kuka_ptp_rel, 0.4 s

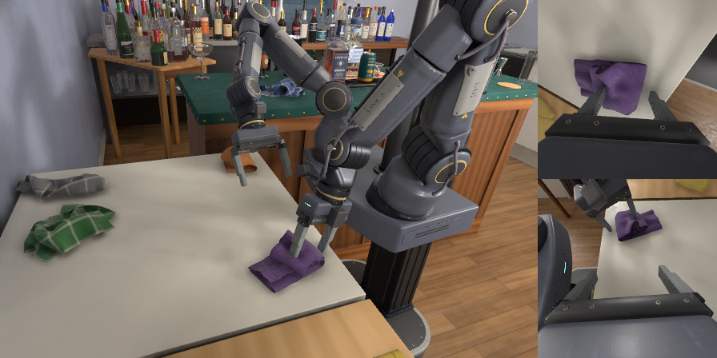R joints 30 41 56 120 -23 31 -57, 373 5 888, -3 67 -74, 100 4 0, 110. L joints -6 21 1 140 -84 25 6, 352 198 810, 31 6 -95, -93 -20 -31, 79. Torso joints 443. Base. Camera 685 681 1301, -37 -79 -49, -91 40 4

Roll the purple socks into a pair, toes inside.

L: PTP_REL {A1 0.20, A2 0.48, A3 -0.18, A4 -0.39, A5 -0.47, A6 -0.18, A7 0.16}
